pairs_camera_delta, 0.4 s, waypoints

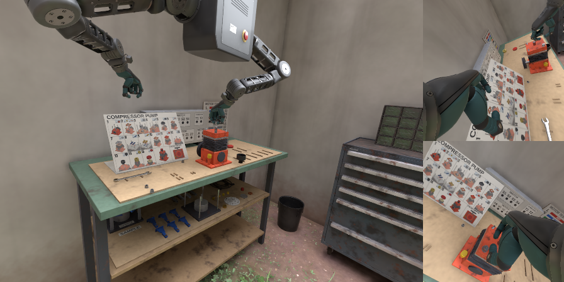R 26 -86 1113, -6 97 23, -67 -21 71, 6, tips 17 32 106, 18 62 108, 6 44 73, -10 40 66. L -362 -195 957, -6 97 24, -30 21 -93, 30, tips 15 -16 107, 16 -78 108, 6 -44 74, -10 -40 66. Base. Camera 425, 6 -97 -24

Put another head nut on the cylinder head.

R: position x=+0 y=+1 z=+1 grip=+1 thumb thumb_x=+0 thumb_y=+0 thumb_z=+0 index index_x=+0 index_y=+0 index_z=+0 middle middle_x=+0 middle_y=+0 middle_z=+1 ring ring_x=+0 ring_y=+0 ring_z=+0 | L: position x=+0 y=+0 z=+0 rotation rx=+0.0 ry=+0.2 rz=-0.2 grip=+1 thumb thumb_x=+0 thumb_y=+0 thumb_z=+0 index index_x=+0 index_y=+1 index_z=+0 middle middle_x=+0 middle_y=+0 middle_z=+0 ring ring_x=+0 ring_y=+0 ring_z=-1 | base forward=+11 left=+40 turn_left=-1.5
